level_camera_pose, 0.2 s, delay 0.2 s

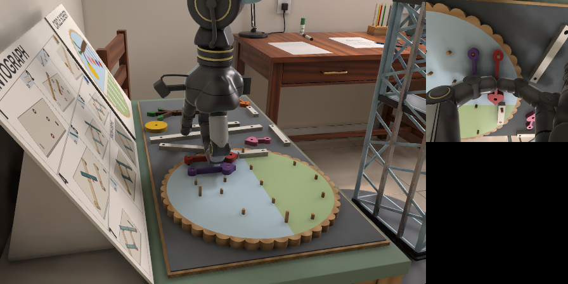R 4 327 654, -2 100 5, -22 -5 97, 0, tips 0 -12 158, 30 112 167, 0 9 160, -30 110 168. Camera 1123, 1 42 91, 100 -2 0
R501582413498600505478495597000t500500500i500500500m500500500r500500500

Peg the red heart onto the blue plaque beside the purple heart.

R501583413t500503498m500496498
